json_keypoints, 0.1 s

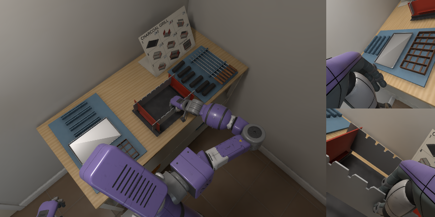R 374 -440 106, 12 -1 -99, 99 -3 12, 0, tips 15 39 124, 24 52 125, 6 52 125, -10 43 56. L 320 290 253, 0 0 -100, -81 58 0, 30, tips 15 -24 124, 23 -69 126, 6 -70 125, -10 -40 66. Base. Camera 21 18 1222, 32 -33 -89, -70 -71 1
{"right": {"points": [359.7, -438.4, 224.8, 364.4, -439.4, 104.4, 384.2, -440.1, 106.9], "thumb": [14.9, 39.4, 123.5], "index": [23.7, 51.7, 125.2], "middle": [5.7, 52.0, 125.2], "ring": [-10.0, 43.2, 55.6]}, "left": {"points": [319.9, 290.1, 372.5, 299.3, 304.9, 252.6, 340.2, 275.7, 252.5], "thumb": [15.2, -24.2, 124.3], "index": [23.3, -69.2, 125.7], "middle": [6.4, -69.7, 125.3], "ring": [-9.7, -40.4, 65.7]}, "base": [0.0, 0.0, 0.000]}

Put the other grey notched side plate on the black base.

{"right": {"points": [360.0, -438.4, 224.8, 364.5, -439.4, 104.4, 384.4, -440.1, 106.9], "thumb": [14.9, 38.4, 123.5], "index": [23.8, 51.8, 125.3], "ring": [-10.0, 43.3, 55.6]}, "left": {"points": [345.6, 275.9, 362.4, 320.9, 296.9, 244.2, 359.3, 264.9, 241.1], "thumb": [15.1, -23.9, 124.3], "middle": [7.2, -69.4, 125.6], "ring": [-9.8, -40.9, 65.4]}}
